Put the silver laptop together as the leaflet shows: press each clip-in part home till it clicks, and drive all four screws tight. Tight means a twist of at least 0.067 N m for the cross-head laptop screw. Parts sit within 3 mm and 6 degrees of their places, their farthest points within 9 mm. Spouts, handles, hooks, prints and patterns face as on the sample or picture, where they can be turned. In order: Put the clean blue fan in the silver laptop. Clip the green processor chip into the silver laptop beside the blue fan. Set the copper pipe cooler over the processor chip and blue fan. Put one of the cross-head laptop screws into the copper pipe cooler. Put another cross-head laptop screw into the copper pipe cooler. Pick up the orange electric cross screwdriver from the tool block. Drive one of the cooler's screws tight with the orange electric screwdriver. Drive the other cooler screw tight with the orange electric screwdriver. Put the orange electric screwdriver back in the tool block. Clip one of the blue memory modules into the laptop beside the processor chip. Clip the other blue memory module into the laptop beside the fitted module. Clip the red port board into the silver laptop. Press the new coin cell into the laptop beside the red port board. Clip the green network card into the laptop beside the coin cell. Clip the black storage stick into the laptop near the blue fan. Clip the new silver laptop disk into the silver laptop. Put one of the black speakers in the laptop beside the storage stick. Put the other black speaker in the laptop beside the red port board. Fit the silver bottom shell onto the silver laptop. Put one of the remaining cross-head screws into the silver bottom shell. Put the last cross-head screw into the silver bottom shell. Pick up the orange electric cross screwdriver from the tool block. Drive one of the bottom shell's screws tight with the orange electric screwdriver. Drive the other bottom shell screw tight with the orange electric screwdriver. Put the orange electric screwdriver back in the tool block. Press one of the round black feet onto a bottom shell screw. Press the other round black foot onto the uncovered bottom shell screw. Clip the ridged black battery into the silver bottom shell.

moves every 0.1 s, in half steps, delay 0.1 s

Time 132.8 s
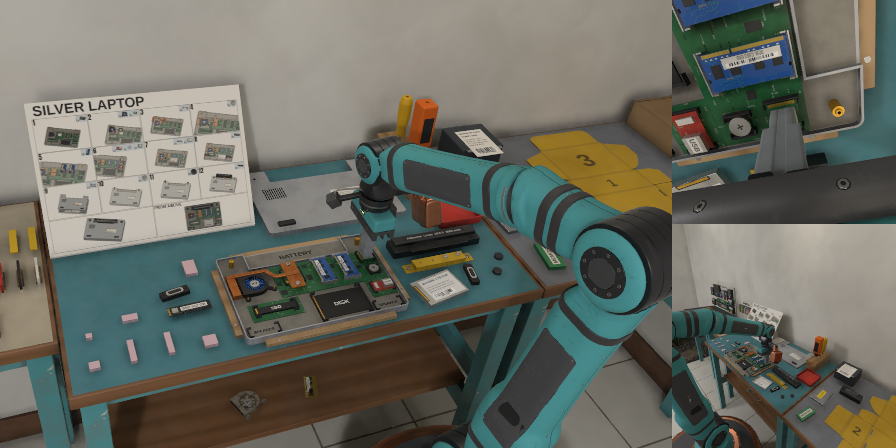C538 R539747536500600500464500593000

R460438478
R420454455500498500531
R387476439
R376486433
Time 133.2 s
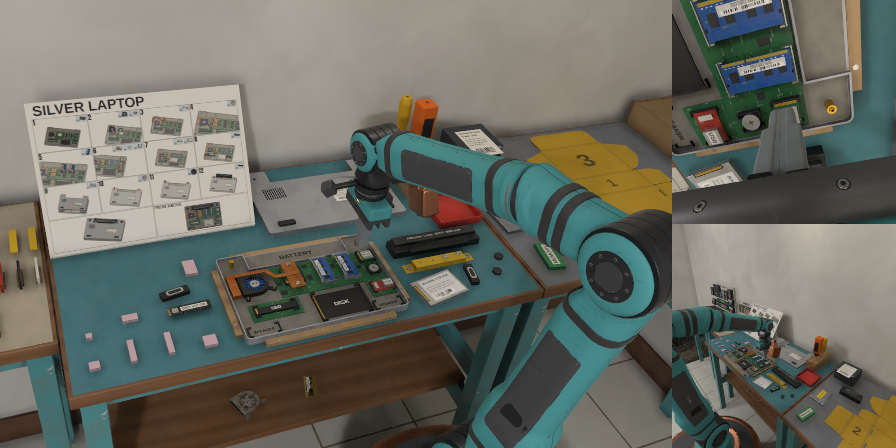C538 R532739532500600500464500593019

R374488432
R374488432499498503500
R372490433
R372492433
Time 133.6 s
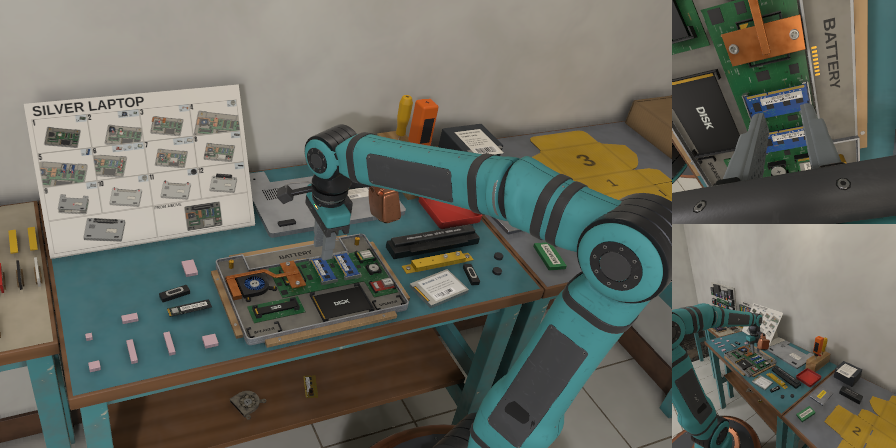C538 R513737523501600500463500593031

R371496431
R373498430
R373500430498498501500
R374504432
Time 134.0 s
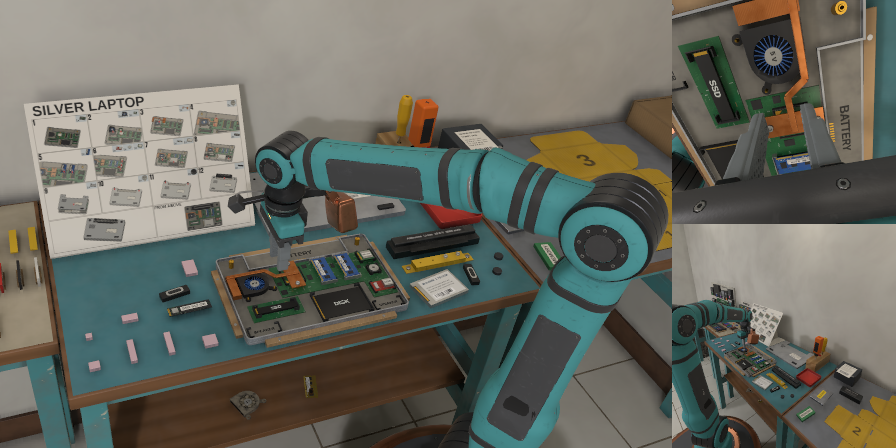C538 R492737512501600500463500593031

R372510433
R372514434499498503500
R374522434
R382528437
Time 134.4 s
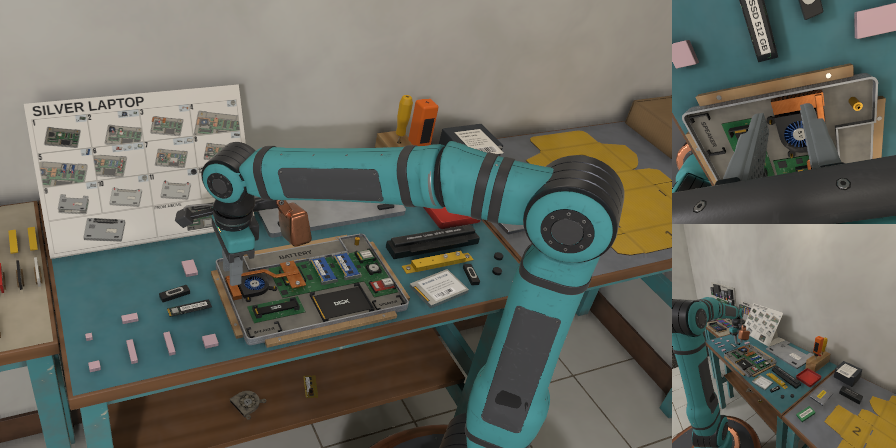C538 R470738501501600500462500592031

R418522454501498502500
R457512475
hold
hold
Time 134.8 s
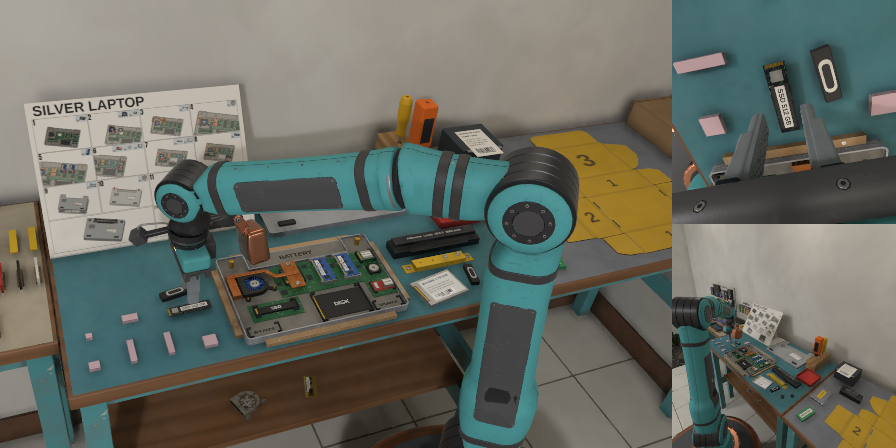C538 R454742493501600501461500592031

R500498500498500501500
hold
hold
hold
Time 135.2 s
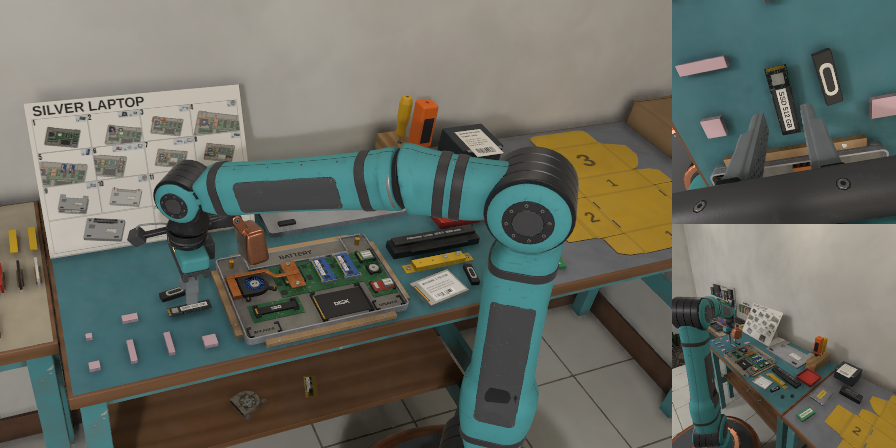C538 R454742492500600500461500592031

hold
hold
R504498500
hold
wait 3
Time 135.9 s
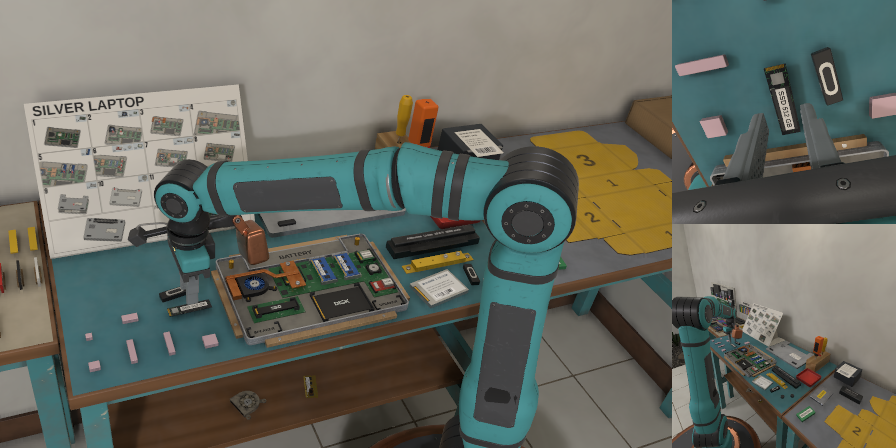C538 R454742493500600500461500592031

R502528499
R504554498
R504558498
R502534499
hold
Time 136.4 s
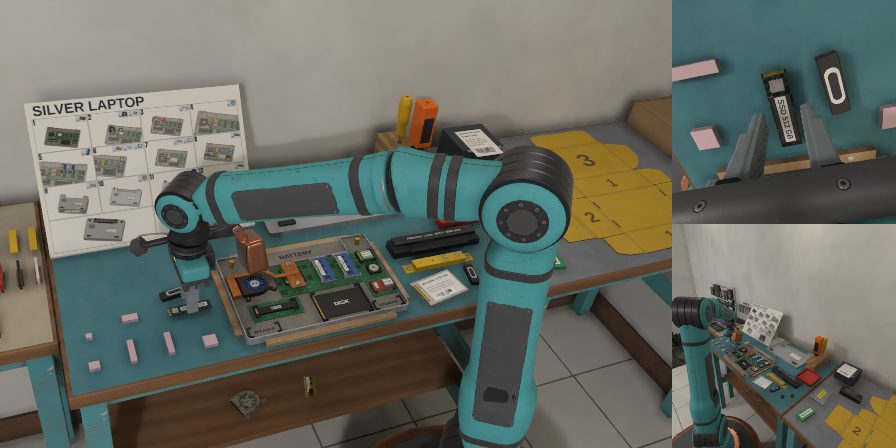C538 R454749493500600500461500592031

R502500499
hold
R502498499500500500477
hold
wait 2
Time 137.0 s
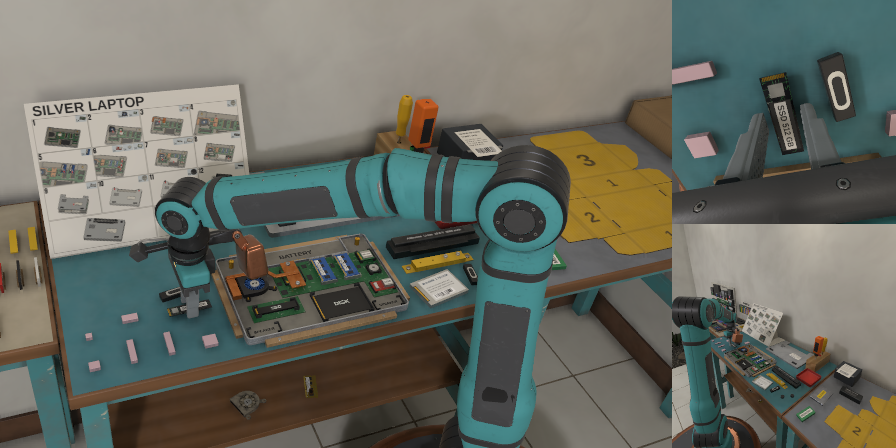C538 R454751492500600500461500592031

hold
hold
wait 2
R502476499
R502442499
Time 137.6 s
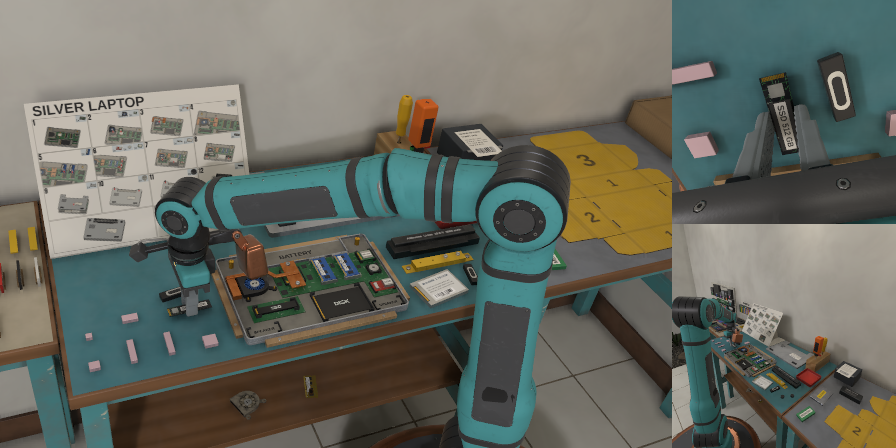C538 R454751492500600500461500592021

R524426501
R564440501500502500500
R599466504
R619484504500504500500
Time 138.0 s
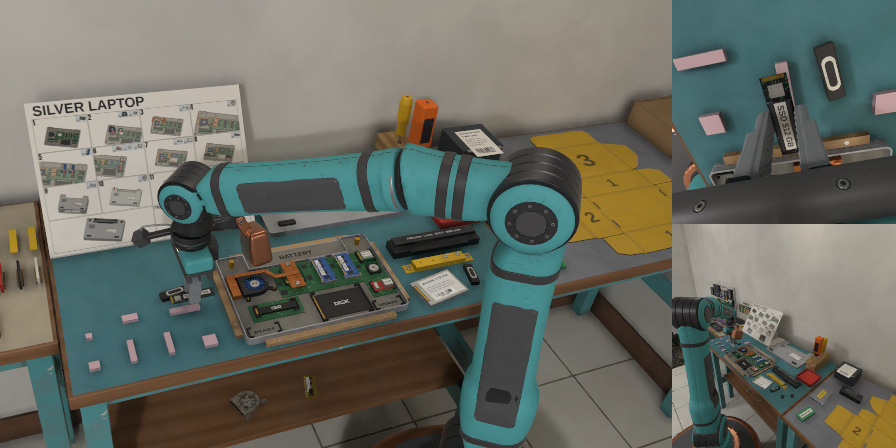C538 R457742493500600500461500592021

R625494504
R625500504
R623510504502502499500
R619524504
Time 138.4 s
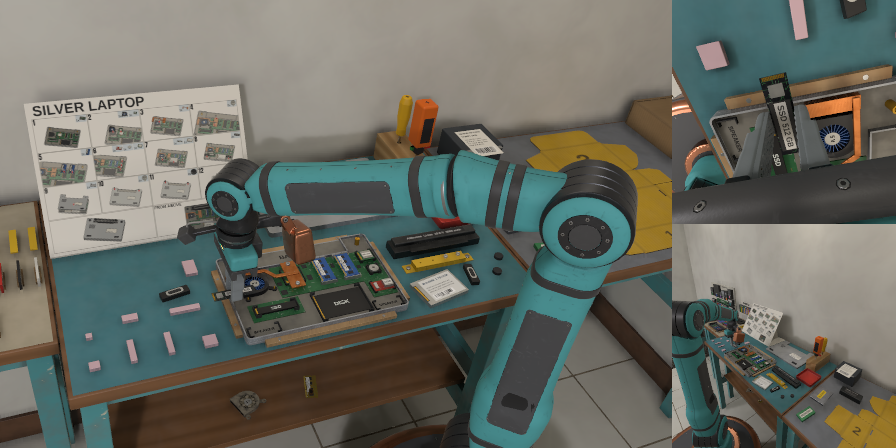C538 R477740493500600500463500593021

R597528503500504500500
R559520501
R526508500
hold
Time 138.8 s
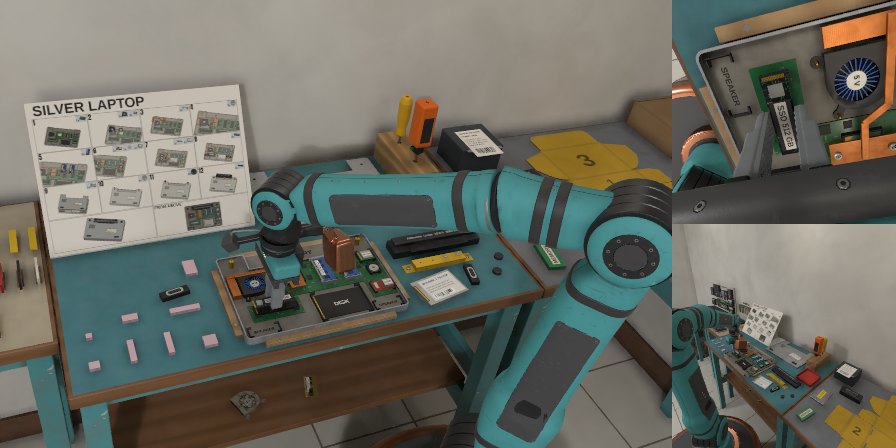C538 R494744494499600500464500593021

hold
hold
R502508499
R502518499
R502524499
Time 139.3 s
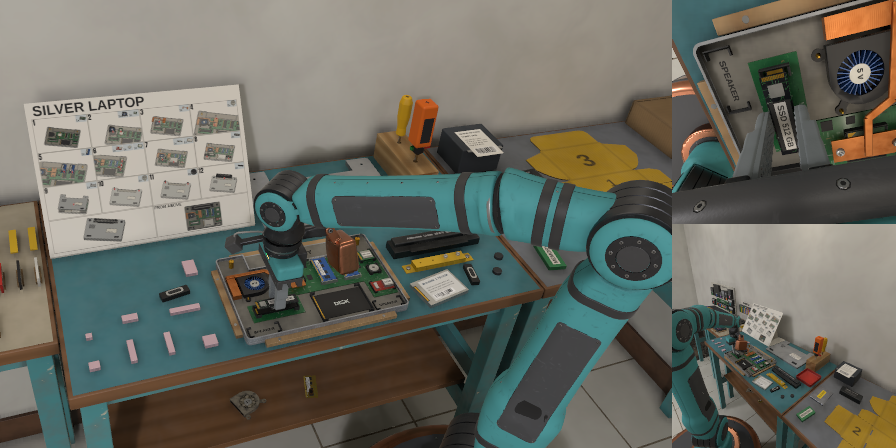C538 R495745494500600500464500593021

R500520500
R500522500
R502528499
R502530499
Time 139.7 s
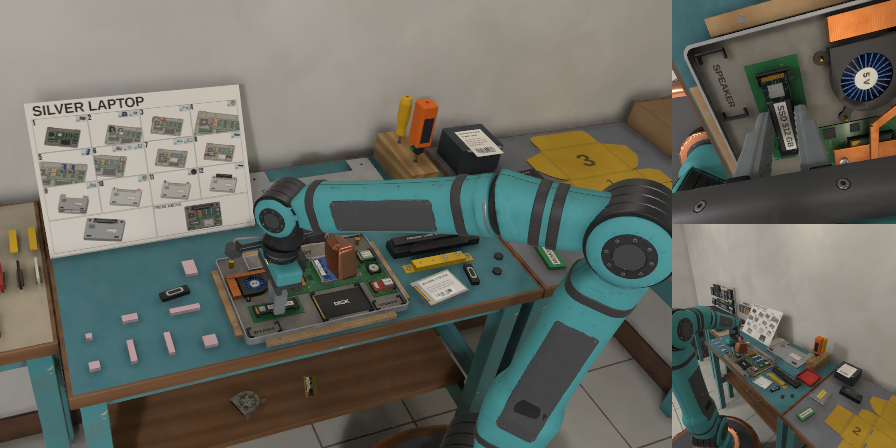C538 R495748494500600500464500593021

R502526499
R502510499
R504496498
R504492498
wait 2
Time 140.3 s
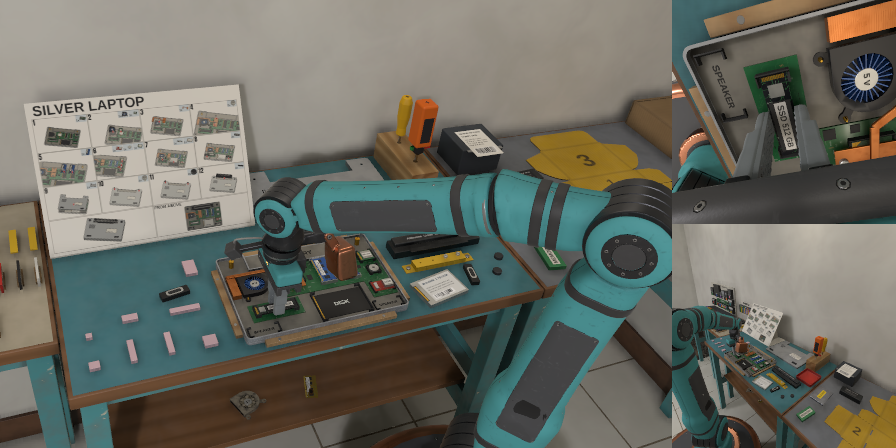C538 R495748494500600500464500593021

hold
R502494499
R502498499502500499510
R502498499502500499506
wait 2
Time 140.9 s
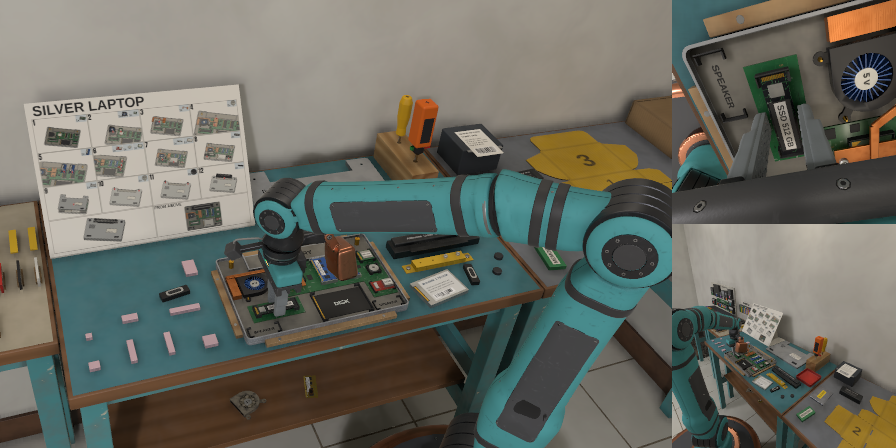C538 R495748494500600500464500593027

R502492499
R502462499
R509430501
R541430511500496500500
R581452522500494500540
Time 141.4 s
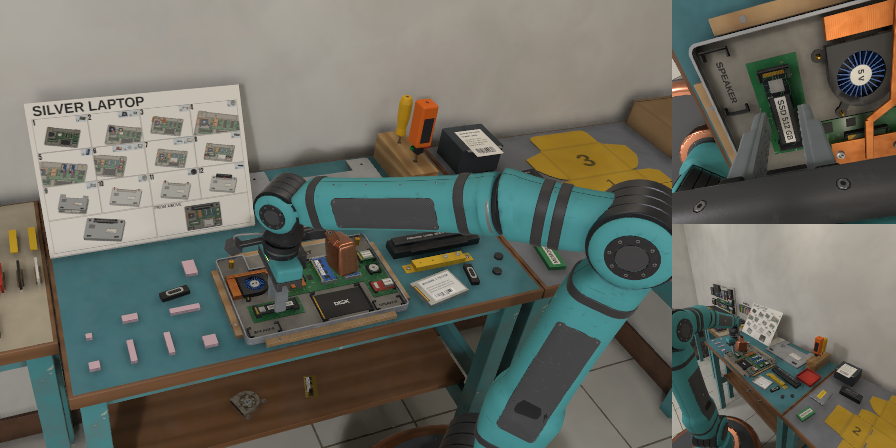C538 R495744494500600500464500593027

R612478533500492500540
R623488535500492500540
R626492536500492500532
R626492536500492500500
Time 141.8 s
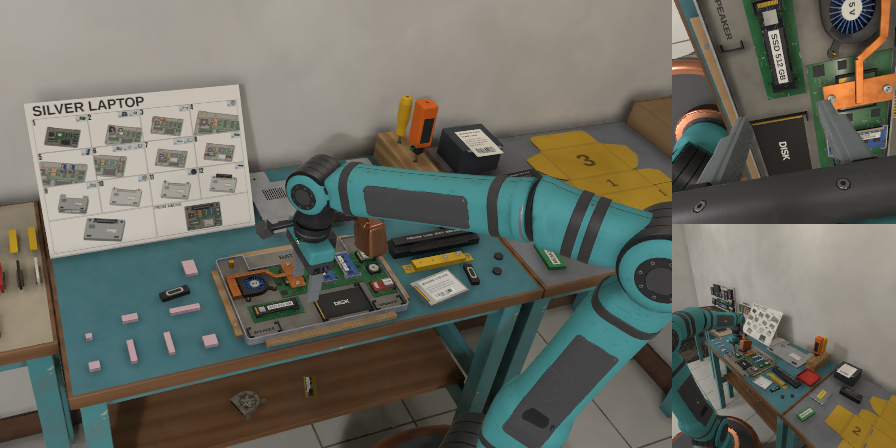C538 R510738499500600500461500592068

R626494536502492499500
R626496536501492497500
R626498536501492497500
R624498537501494497500
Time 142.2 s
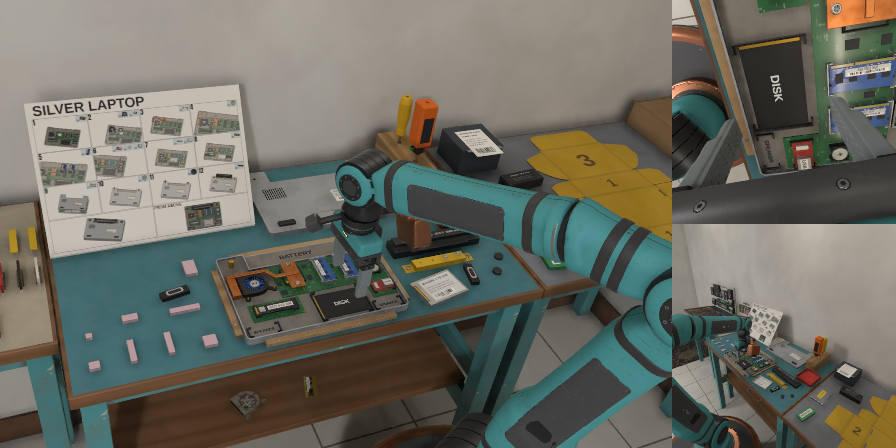C538 R533737505499600500456500590082

R626502536502494499500
R626506536502492499500
R626510536501492497500
R624516537501492497500
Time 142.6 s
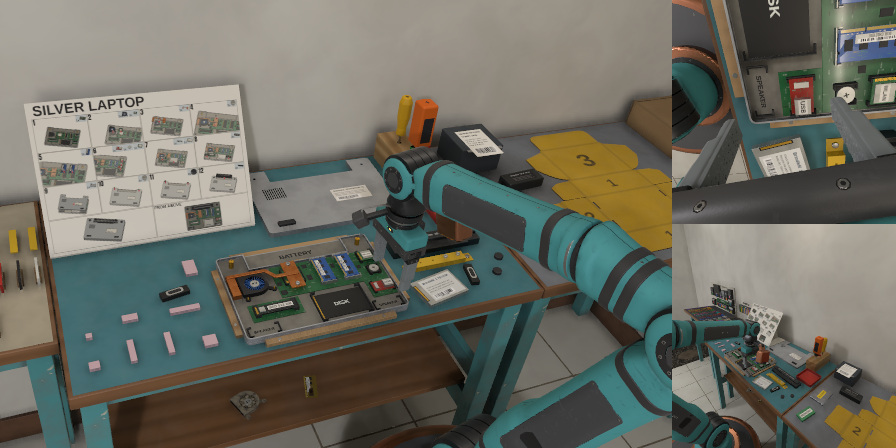C538 R551737511499600500452500588082

R622524537501492497500
R616528533
R584522523501496497500
hold
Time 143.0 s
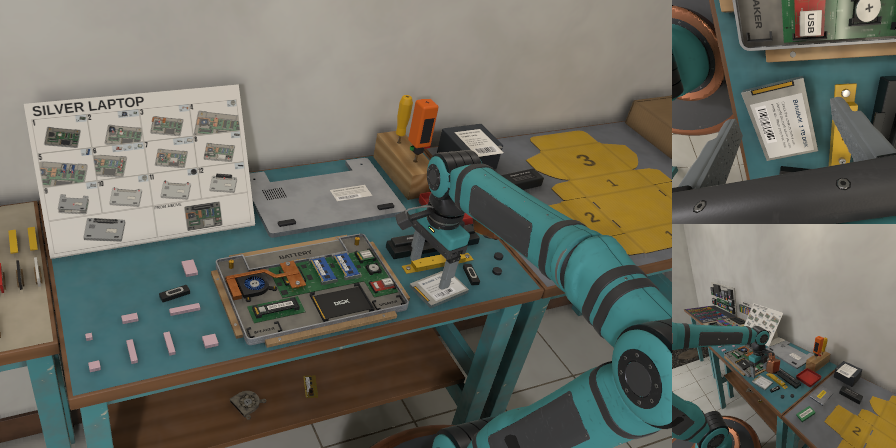C538 R574741517499600499448500586082

R515504505
hold
hold
hold
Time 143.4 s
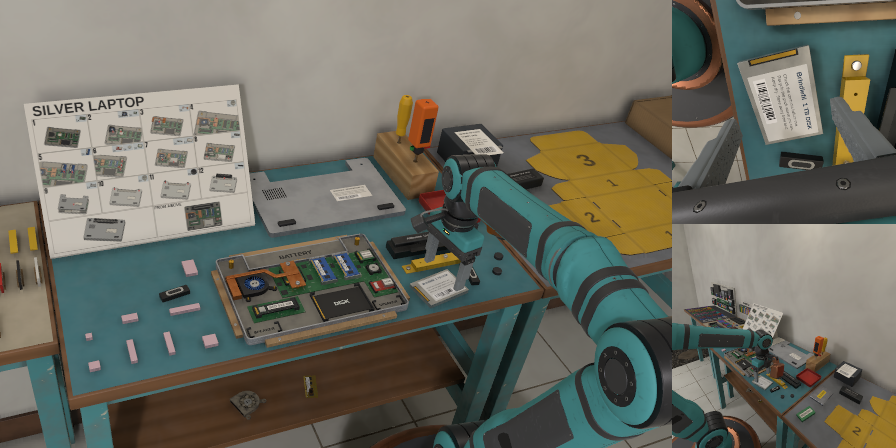C538 R577742518500600500448500585082

hold
hold
R500500500
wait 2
R499532498
R497558499
R499562498
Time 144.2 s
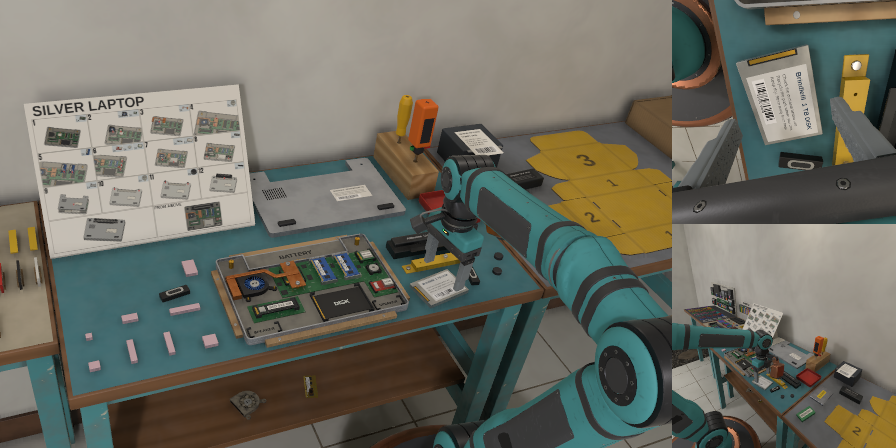C538 R577743518500600500448500585082

R499540498
hold
hold
hold
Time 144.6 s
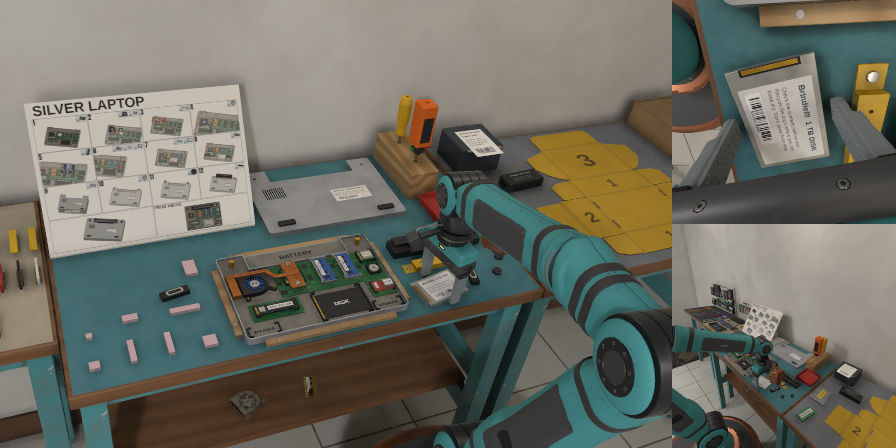C538 R577751518500600500448500585082

R500498500500500500472
hold
hold
hold
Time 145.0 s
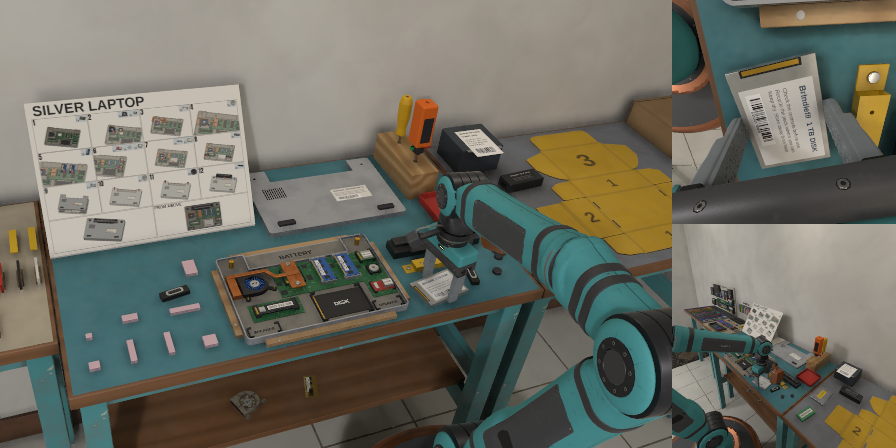C538 R577751518500600500448500585069

R502492499
R502462499
R494430496
R461428486502504499500
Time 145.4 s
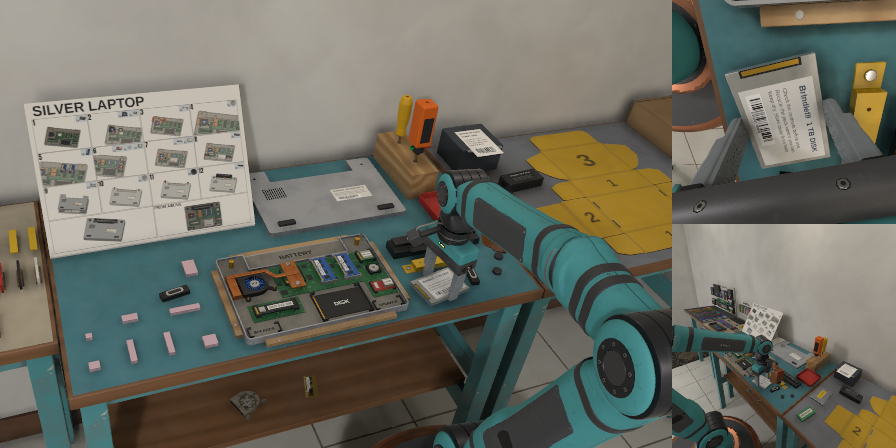C538 R577747518500600500448500585069

R423446472500508500500
R393472463500510500500
R381482459499512503500
R378490458499512503500
